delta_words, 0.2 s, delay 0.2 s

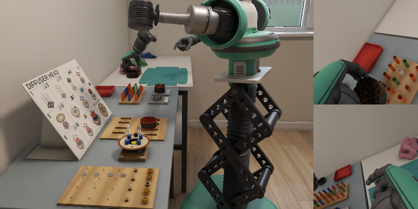R 145 247 1704, -47 50 -73, -84 0 54, 46, tips 15 5 124, 15 88 125, 6 44 74, -10 40 66, -21 39 59. L -137 324 1410, 0 100 0, 84 0 -54, 59, tips 16 -9 124, 24 -84 125, 6 -83 125, -10 -43 56, -22 -41 51. Base. Camera 1296, -1 34 94, 100 2 0

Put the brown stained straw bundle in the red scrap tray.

R up 2 near 2 tipaway 0 open 1t500500500i500500500m500500500r500500500l500500500 L right 1 up 1 near 2 tipaway 0 close 15t501485499i500506499m500509498r500501500l500500500 B531442448
